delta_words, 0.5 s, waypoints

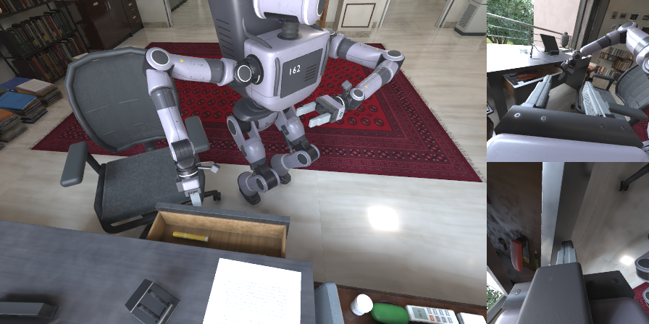R -185 672 444, 11 92 -37, -26 38 89, 0. L 193 467 655, -89 2 -45, -45 -3 89, 61. Camera 735, -3 72 69, 100 4 0

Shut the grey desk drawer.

R left 15 up 3 near 109 tipnear 1 L right 0 tipaway 0
